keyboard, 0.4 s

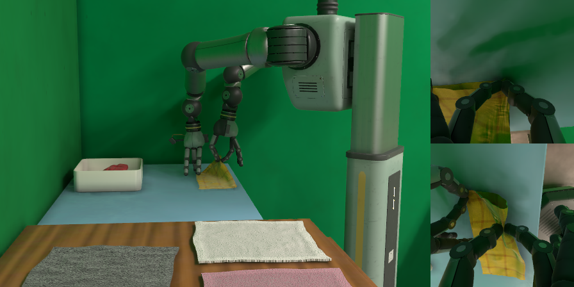R 19 358 1983, -18 98 -3, 98 19 9, 0, tips 0 -8 146, 23 78 145, 0 9 147, -23 78 145. L -67 406 2014, 9 100 -1, 14 0 99, 0, tips 0 6 145, 23 -96 134, 0 -5 147, -23 -96 134. Base. Camera 425, 0 15 99, 100 0 0

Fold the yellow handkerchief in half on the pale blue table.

R> d14 f21 w2 j1 L> w1 q2 index 0 5 4 ring 0 5 4
